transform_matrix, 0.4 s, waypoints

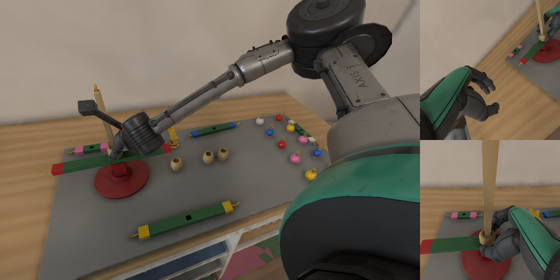R 566 -133 127, 35 43 -84, 76 -64 -1, 33, tips 15 22 124, 24 70 125, 7 70 125, -10 42 57, -22 41 52. L 525 200 308, 0 -1 -100, -85 52 -1, 26, tips 15 -27 124, 24 -67 125, 6 -68 125, -10 -40 66, -22 -39 60. Base. Head -40 34. Camera 134 -57 519, 54 -53 -65, -64 -77 10
right matrix: 0.543 0.764 0.347 0.566 0.635 -0.645 0.425 -0.133 0.549 -0.010 -0.836 0.127; gripper: 0.033; thumb: 0.015 0.022 0.124; index: 0.024 0.070 0.125; middle: 0.007 0.070 0.125; ring: -0.010 0.042 0.057; little: -0.022 0.041 0.052
left matrix: -0.523 -0.852 0.005 0.525 -0.852 0.523 -0.006 0.200 0.002 -0.007 -1.000 0.308; gripper: 0.026; thumb: 0.015 -0.027 0.124; index: 0.024 -0.067 0.125; middle: 0.006 -0.068 0.125; ring: -0.010 -0.040 0.066; little: -0.022 -0.039 0.060
base: 0.000 0.000 0.000
head: -0.698 0.599

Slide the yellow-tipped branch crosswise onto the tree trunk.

right matrix: 0.543 0.764 0.348 0.539 0.635 -0.645 0.426 -0.165 0.550 -0.010 -0.835 0.169; gripper: 0.050; thumb: 0.015 0.014 0.124; index: 0.024 0.079 0.125; middle: 0.007 0.079 0.125; ring: -0.010 0.040 0.063; little: -0.022 0.040 0.055
left matrix: -0.523 -0.852 0.005 0.524 -0.852 0.523 -0.005 0.200 0.002 -0.007 -1.000 0.308; thumb: 0.016 -0.026 0.125; index: 0.024 -0.067 0.126; ring: -0.010 -0.040 0.065; little: -0.021 -0.039 0.060
head: -0.698 0.598
